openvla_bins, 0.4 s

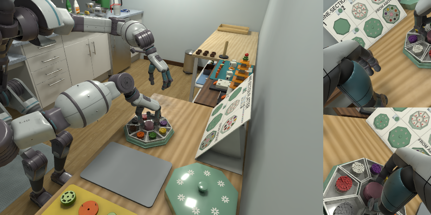R -59 72 963, -4 83 56, 99 -3 12, 24, tips 21 27 153, 22 88 155, 8 55 82. L -17 -130 1127, -5 83 55, -83 -34 43, 59, tips 21 -18 153, 33 -98 154, 9 -98 154. Base. Camera 647, 5 -83 -55

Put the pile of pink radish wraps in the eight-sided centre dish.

128 130 129 128 128 128 45 128 125 129 128 131 129 128 128 128 128 128 128 128 128 128 128 128 128 128 128 128 128 128 128 128 128 128 128
